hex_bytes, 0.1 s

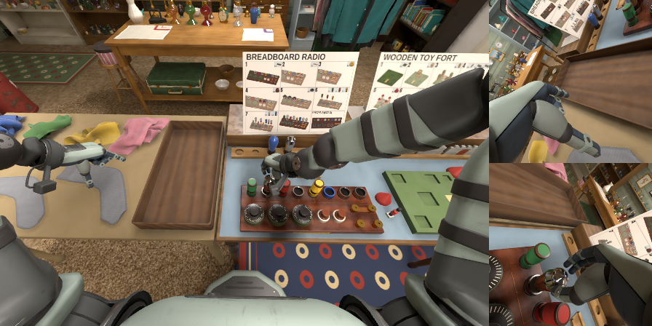R 89 505 318, 1 100 -1, -48 1 88, 34, tips 14 16 105, 20 63 106, 4 62 106, -8 36 47. L -369 422 281, 0 100 0, -52 0 -86, 61, tips 12 11 103, 13 -89 104, 5 -36 62, -9 -34 55. Base. Camera 1396, 1 81 59, 100 -1 0

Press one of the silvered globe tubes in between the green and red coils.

79B8797947FE7FE7966817F97DB80080082580080682D8008007F98198028057FE8008008003D2800800800800800800800800800800800800800800800
